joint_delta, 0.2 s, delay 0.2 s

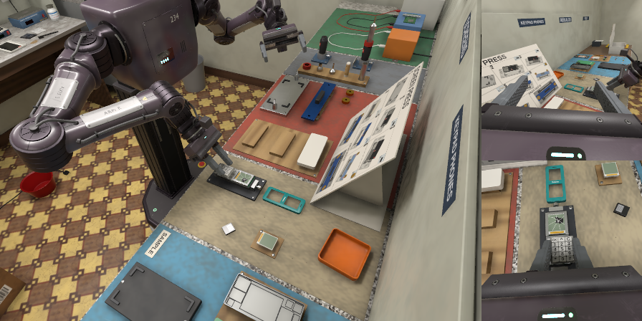R joints 77 59 -94 139 -64 -55 -31, 431 -152 66, 66 7 -75, 11 -99 1, 34. L joints -25 41 39 138 -50 18 -129, 427 196 267, 63 -78 -7, -77 -61 -18, 110. Torso joints 659. Base. Camera 844 -577 712, -43 53 -73, 81 58 -6

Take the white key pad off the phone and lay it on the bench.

R448737455548795550164498 L501501499498500500500500 B500500500
